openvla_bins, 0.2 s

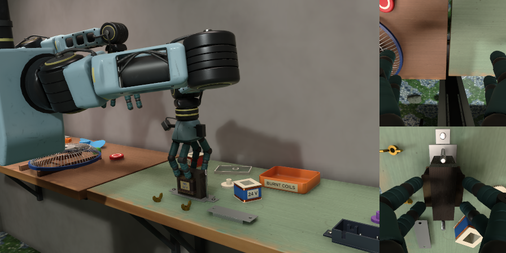R 3 112 1009, 6 98 18, 65 -18 73, 47, tips 19 -31 131, 19 31 131, -19 32 131, -19 -32 131. L -219 -71 1229, 6 98 18, 75 7 -65, 112, tips 19 66 131, 19 -66 131, -19 -66 131, -19 66 131. Base. Camera 367, -6 -98 -18

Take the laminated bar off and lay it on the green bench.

128 129 128 128 128 128 88 128 132 128 128 124 129 128 124 129 128 133 128 128 128 128 128 128 128 255 128 128 128 128 128 128 128 128 128 128 128 128 128 128 128
